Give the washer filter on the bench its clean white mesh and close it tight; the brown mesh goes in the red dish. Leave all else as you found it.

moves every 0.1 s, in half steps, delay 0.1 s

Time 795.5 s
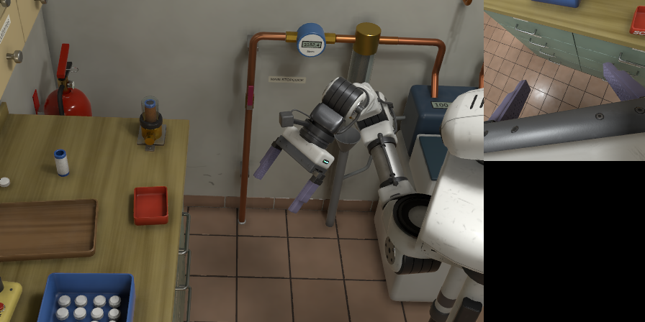C543 R527736482447574459445507583110e591749566

hold
R500496500
R500484500e500484500
R500468500e500468500
R500454500e500456500
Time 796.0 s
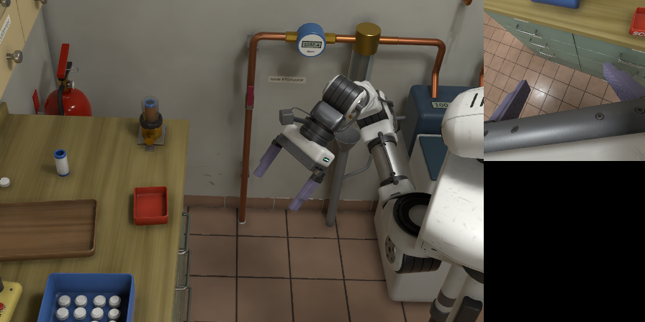C543 R527733482447574459445507583110e591748566

R500446500e499450498
R500450500e499452498
R500456500e500456500
R500458500e500458500
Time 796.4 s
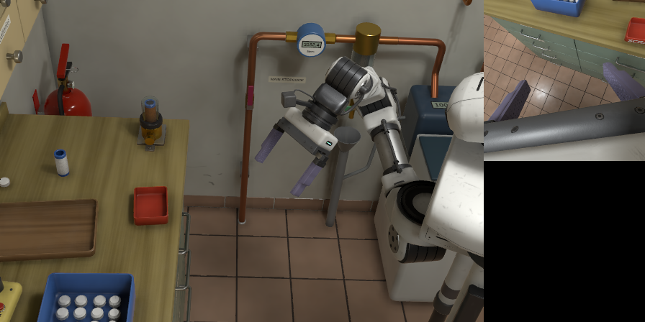C543 R527724482447574459445507583110e591738566

R500458500e500458500
R500460500e500460500
R500462500e500460500
R500460500e500460500
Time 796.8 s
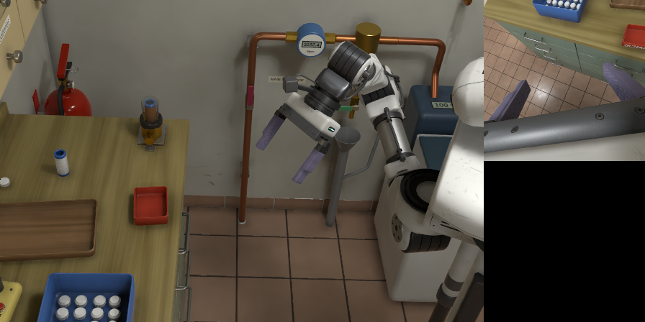C543 R527714482447574459445507583110e591729566

R500464500e501462502
R500476500e502472504
hold
hold
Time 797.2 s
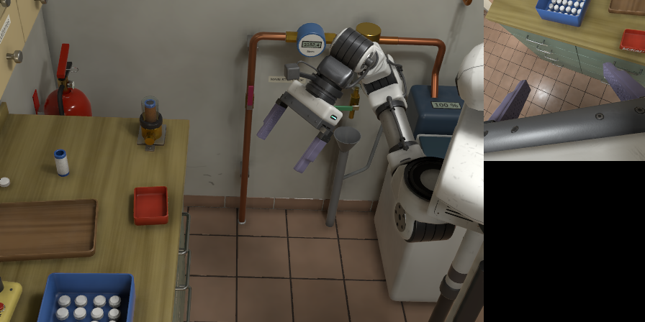C543 R527708482447574459445507583110e591722566

hold
hold
hold
B502499500
B512497500
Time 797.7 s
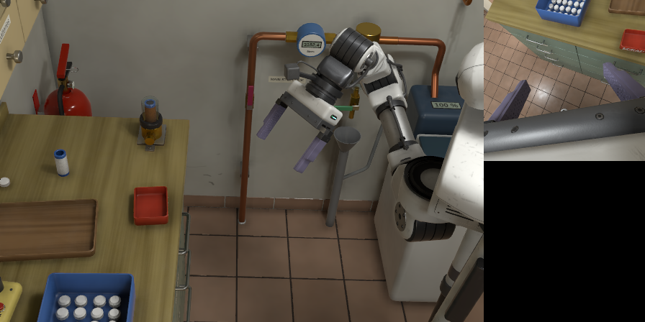C543 R527708482447574459445507583110e591722566

B527493500
B542489500
B552487500
B556486499
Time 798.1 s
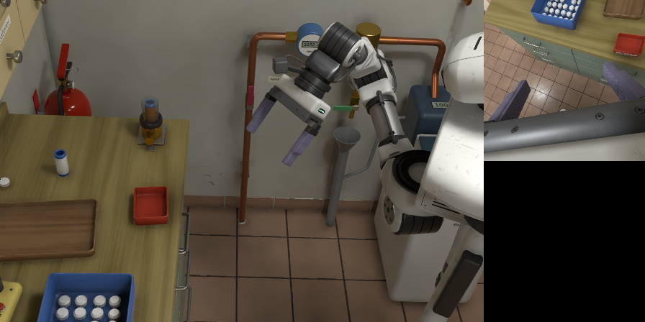C543 R520708488447574459445507584110e584722573

B555486499
B549487500
B538490500
B523494500
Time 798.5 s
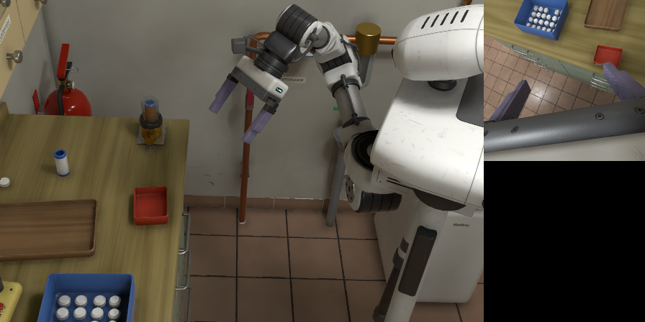C543 R501708503447574459446507584110e566722587

hold
hold
hold
hold
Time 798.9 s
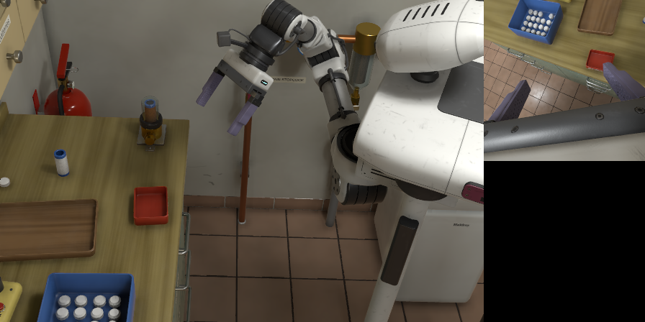C543 R497708506447574459445507583110e561722591

hold
hold
R488510520502508495490
R472524541501518488500
